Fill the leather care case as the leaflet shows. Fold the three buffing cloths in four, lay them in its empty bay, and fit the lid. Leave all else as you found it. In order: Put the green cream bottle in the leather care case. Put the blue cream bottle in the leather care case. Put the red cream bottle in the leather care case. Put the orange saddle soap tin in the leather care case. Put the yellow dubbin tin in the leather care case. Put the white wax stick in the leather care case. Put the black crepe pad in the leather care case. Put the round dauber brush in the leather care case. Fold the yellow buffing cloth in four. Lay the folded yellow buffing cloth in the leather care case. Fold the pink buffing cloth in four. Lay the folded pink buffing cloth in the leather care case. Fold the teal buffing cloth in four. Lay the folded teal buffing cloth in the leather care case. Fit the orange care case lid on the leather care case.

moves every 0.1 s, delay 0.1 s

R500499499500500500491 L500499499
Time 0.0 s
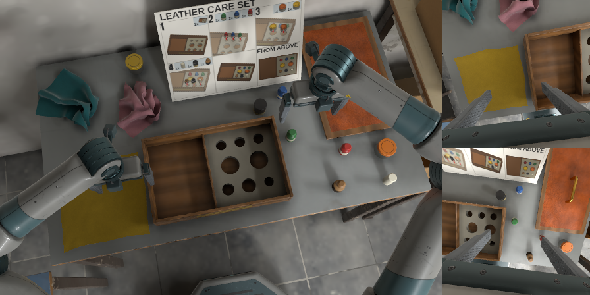C573 R562760352500600500599500517128e627707299 L441782309500600500599500517128e379726252

R499504499
R498512500500500500481
R496524500
R494534501500500500482
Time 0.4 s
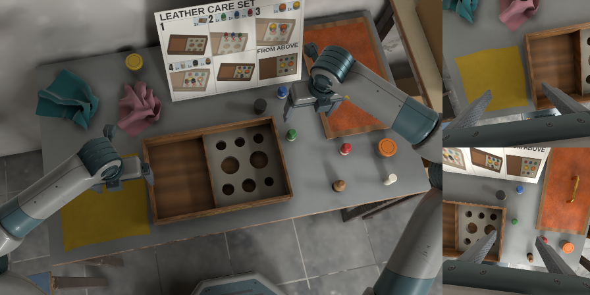C573 R561764352500600500599500517100e627709300 L441782309500600500599500517128e379726252

R492542502
R491545502501500500485
R491544502e496518509
R492540502501500501493
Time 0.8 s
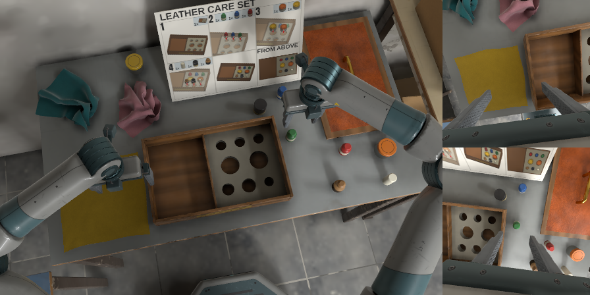C573 R558779353501600500599499517067e627716303 L441782309500600500599500517128e379726252

R493534501
R494527500
R496517500500500500500
R498509500
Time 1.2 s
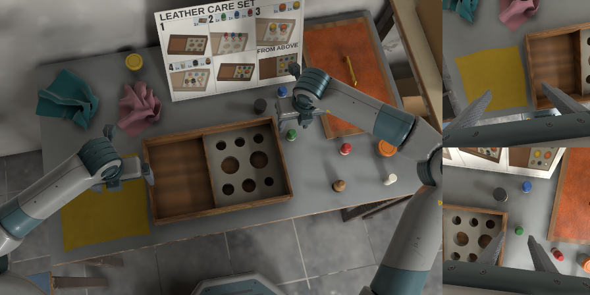C573 R556788353500600500599500517060e627719304 L441782309500600500599500517128e379726252

hold
hold
R501499499
hold
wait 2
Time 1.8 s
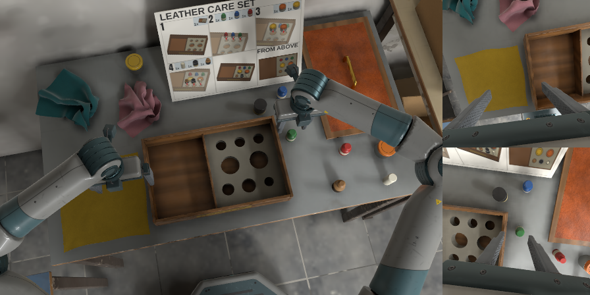C573 R556790354500600500599500517060e626721305 L441782309500600500599500517128e379726252

R500498498
hold
R501498498
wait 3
R503505499500500500493
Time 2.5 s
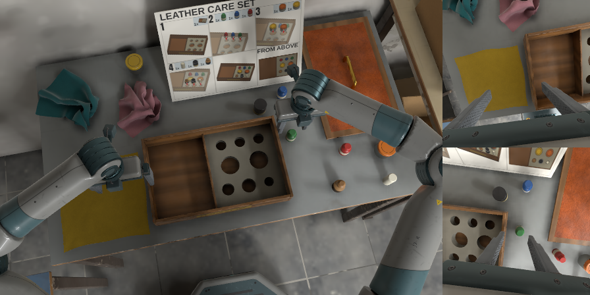C573 R556790353500600500599500517060e626720305 L441782309500600500599500517128e379726252

R506512500500500500486
R508523500
R508530501
R506533500
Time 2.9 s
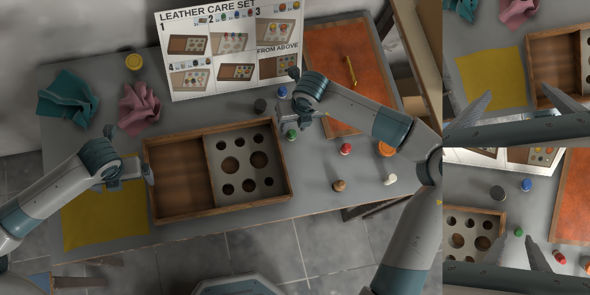C573 R558795354500600500599500517046e628724305 L441782309500600500599500517128e379726252

R504532499
R501526499
R500520499e498508503
R500511499
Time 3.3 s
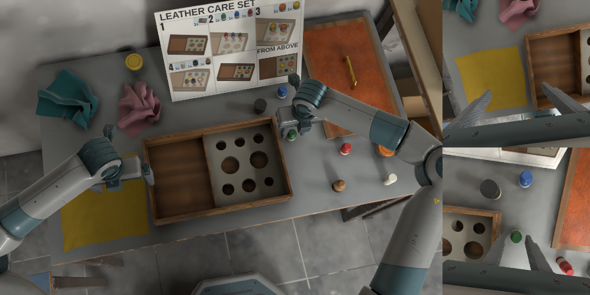C573 R559805354500600500599500517046e629729306 L441782309500600500599500517128e379726252

R500505499
hold
hold
hold
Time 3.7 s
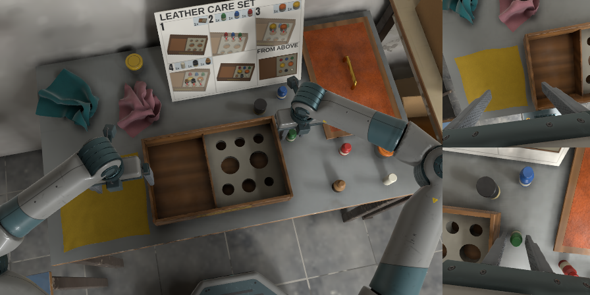C573 R559807354500600500599500517046e629729306 L441782309500600500599500517128e379726252

R500499499500500500493
hold
hold
R500499499500500500493
hold
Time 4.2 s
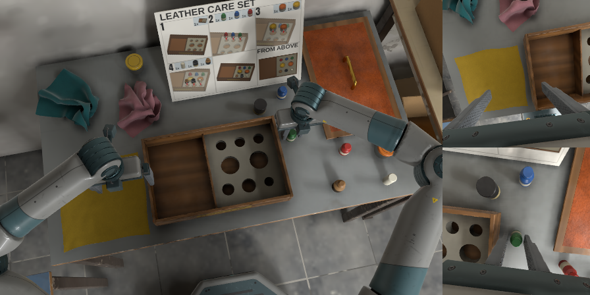C573 R559807354500600500599500517032e629729306 L441782309500600500599500517128e379726252

R500499499500500500493
hold
R500499499501500500493
hold
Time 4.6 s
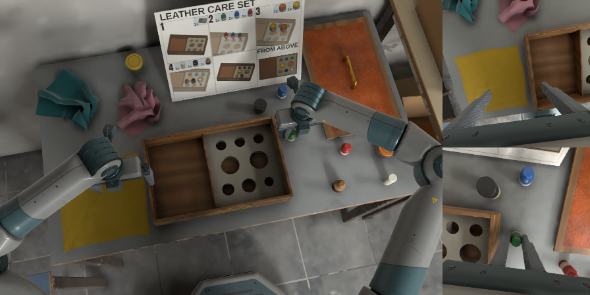C573 R559807354500600500599500517028e629729306 L441782309500600500599500517128e379726252

hold
hold
hold
R500488499
R500476499
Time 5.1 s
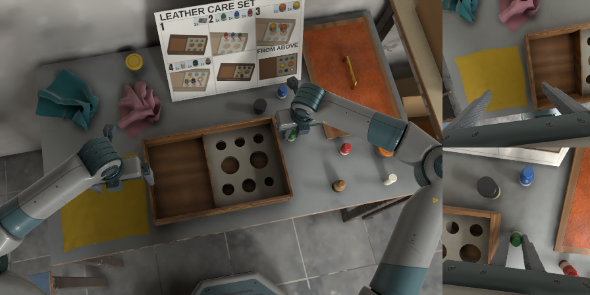C573 R559807354500600500599500517028e629728306 L441782309500600500599500517128e379726252

R500458499
R499447499
R490447498
R478455497
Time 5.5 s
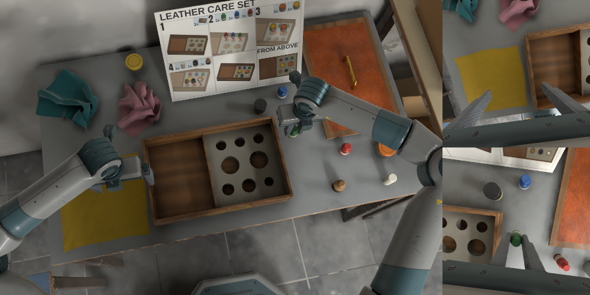C573 R558794354500600501599500517028e628722304 L441782309500600500599500517128e379726252

R462472495499500500500e466482510
R449486494
R445501494
R450511494
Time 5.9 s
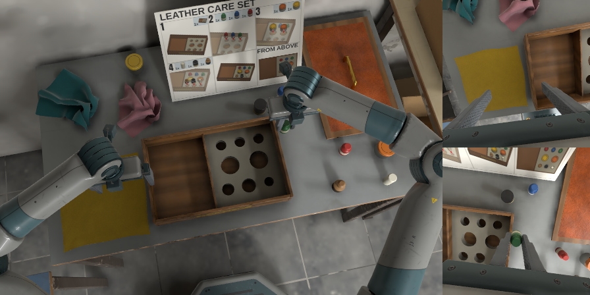C573 R546785352500600500599500517028e616717308 L441782309500600500599500517128e379726252

R465525495
R480534497
R492536498
R498529499
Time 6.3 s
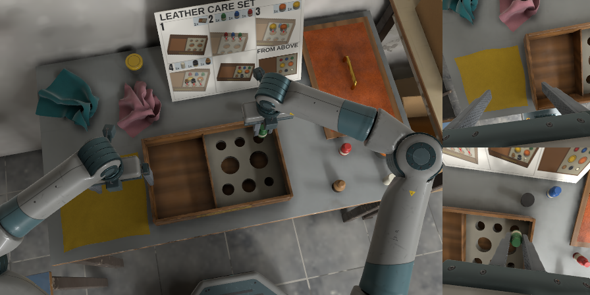C573 R534793351500600500599500517028e609722312 L441782309500600500599500517128e379726252

R500518499e498508503 L501499499
hold
hold
hold
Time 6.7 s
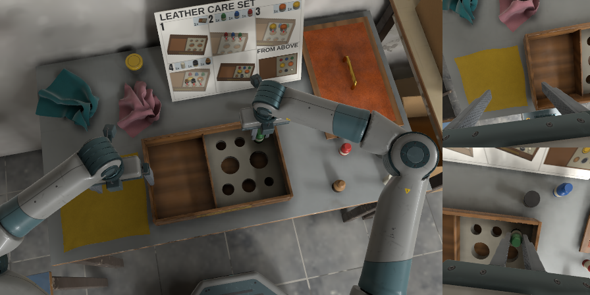C573 R534800351500600500599500517028e609723312 L441782309500600500599500517128e379726252

hold
R501501499
R501503499
R501505499
R501506499
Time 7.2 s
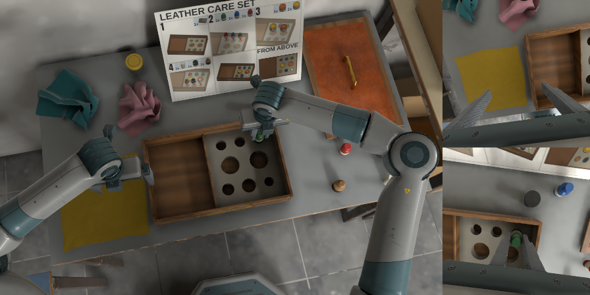C573 R534800351500600500599500517028e609724312 L441782309500600500599500517128e379726252

R501507499
R501507499
R501508499
R501508500
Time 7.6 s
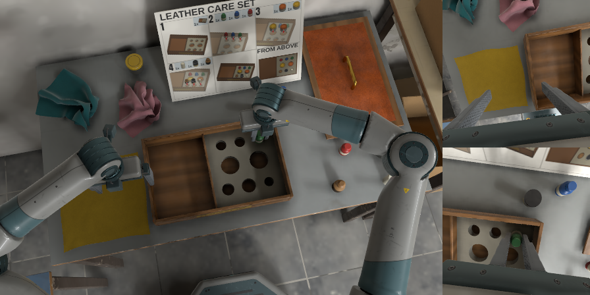C573 R534803351500600500599500517028e609725313 L441782309500600500599500517128e379726252

R500507500
R500506499
R500505499
R500505499
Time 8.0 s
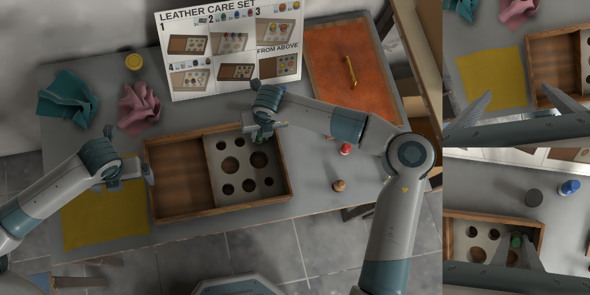C573 R534806351500600500599500517028e609727313 L441782309500600500599500517128e379726252

R501504499
hold
hold
R501502499
R501500499
